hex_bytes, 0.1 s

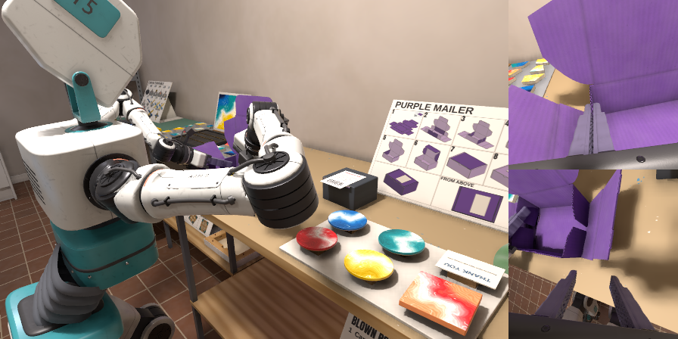R -38 363 821, -18 86 48, 60 49 -64, 60. L -130 404 1152, 71 43 55, 62 0 -79, 2. Base. Camera 460, -3 35 94, 100 8 0

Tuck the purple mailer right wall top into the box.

88790B76C86B82781E88C800800800800800800FFF800800800
